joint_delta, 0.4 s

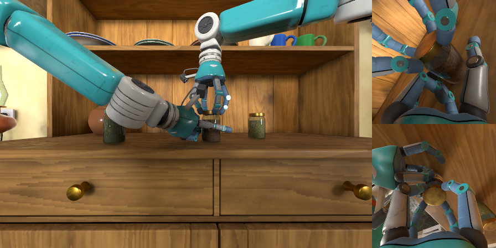R joints 120 39 -85 72 116 -94 138, 526 -88 947, 0 0 -100, 18 -98 0, 44, tips 0 -26 123, 28 0 123, 0 30 123, -29 0 123. L joints 118 38 -109 111 -2 -43 -144, 549 -69 893, 69 -68 -24, -70 -71 1, 98, tips 0 82 119, -18 0 78, 0 -30 123, 10 0 101. Torso joints 250. Head -3 0. Camera 170 -4 909, 100 -5 0, -5 -100 0

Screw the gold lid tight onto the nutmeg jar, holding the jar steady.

R527496515469513459492534t500481500i518500500m500517500r483500500 L536613483684498435491501t500500500i500500502m500500500r500500499
